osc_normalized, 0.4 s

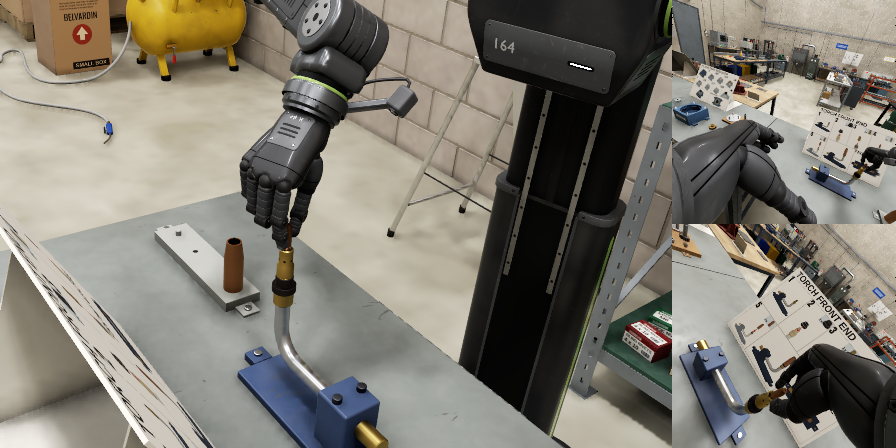R 646 -21 193, 0 0 -100, 99 11 0, 6, tips 10 25 105, 16 51 106, 5 37 61, -8 34 54, -18 33 49. L 399 314 401, 32 -71 -63, -89 -45 6, 81, tips 13 10 103, 18 -89 104, 3 -89 105, -11 -90 102, -24 -88 86. Base. Camera 1141 381 570, -71 -50 -49, -61 79 9

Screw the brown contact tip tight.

[0.000, 0.000, 0.000, 0.000, 0.000, 0.000, 1.00, 0.015, 0.071, -0.002, 0.001, -0.071, -0.011, 0.000, 0.000, 0.000, 0.000, 0.000, 0.000, 0.000, 0.000, 0.000, 0.001, -0.002, 0.000, 0.000, 0.000, 0.000, -1.00, 0.000, 0.000, 0.000, 0.000, 0.000, 0.000, 0.000, 0.000, 0.000, 0.000, 0.000, 0.000, 0.000, 0.000, 0.000, 0.000, 0.000, 0.000]
